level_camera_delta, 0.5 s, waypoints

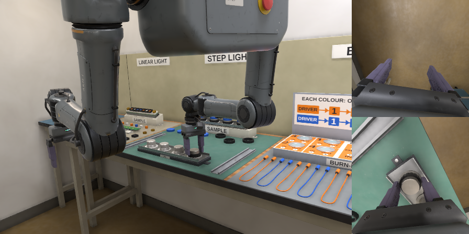R 56 403 1148, 0 100 0, -90 0 -43, 57. L -383 318 893, 0 100 0, -78 0 -63, 94. Base. Camera 450, -1 21 98, 100 6 0

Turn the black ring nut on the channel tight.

R500500501500634500494 L500500500 B500500500
